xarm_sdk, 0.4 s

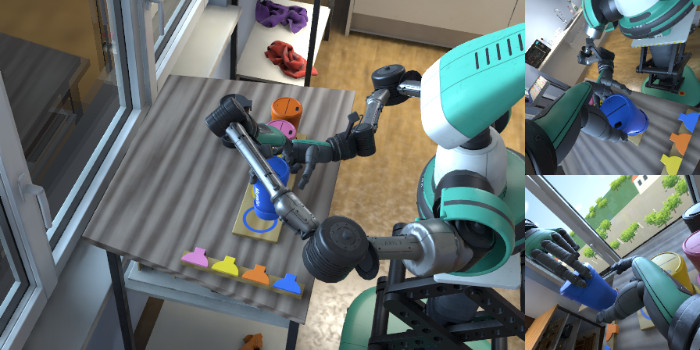R 460 56 201, 35 92 -19, 93 -36 0, 92, tips 15 -6 124, 24 100 126, 6 101 125, -10 40 66, -22 40 58. L 483 107 261, -2 0 -100, 62 79 -1, 75, tips 16 -3 126, 25 -93 126, 6 -92 125, -10 -43 56, -22 -42 51. Base. Camera 312 1131 1333, 12 -68 -72, -97 -23 5
right.set_servo_cartesian([460.3, 55.7, 200.7, -179.0, -79.1, 67.9])
right.set_gripper_position(813)
right.move_thumb(15.1, -6.5, 123.9)
right.move_index(23.9, 100.3, 125.6)
right.move_middle(6.3, 100.5, 125.0)
right.move_ring(-9.6, 40.4, 65.6)
right.move_little(-21.9, 40.0, 58.5)
left.set_servo_cartesian([483.0, 106.6, 261.0, -179.2, -1.1, 142.0])
left.set_gripper_position(660)
left.move_thumb(15.7, -2.7, 126.2)
left.move_index(24.5, -92.8, 126.1)
left.move_middle(6.4, -91.7, 125.2)
left.move_ring(-10.5, -42.8, 55.8)
left.move_little(-22.1, -41.9, 51.2)
base.move(0.0, 0.0, 0.0)

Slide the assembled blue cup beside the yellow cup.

right.set_servo_cartesian([463.5, 44.1, 213.5, -181.7, -77.2, 71.0])
right.set_gripper_position(817)
right.move_thumb(15.2, -6.5, 123.8)
right.move_index(23.9, 100.2, 125.6)
right.move_middle(6.4, 100.3, 125.0)
right.move_ring(-9.7, 40.2, 65.1)
right.move_little(-20.9, 39.0, 59.4)
left.set_servo_cartesian([482.7, 106.5, 262.0, -179.2, -1.1, 142.0])
left.set_gripper_position(526)
left.move_thumb(20.1, -59.2, 114.6)
left.move_index(21.8, -63.0, 124.6)
left.move_middle(5.8, -61.3, 118.4)
left.move_ring(-10.7, -43.1, 55.5)
left.move_little(-21.5, -41.1, 50.8)
base.move(-0.1, 0.1, 0.0)
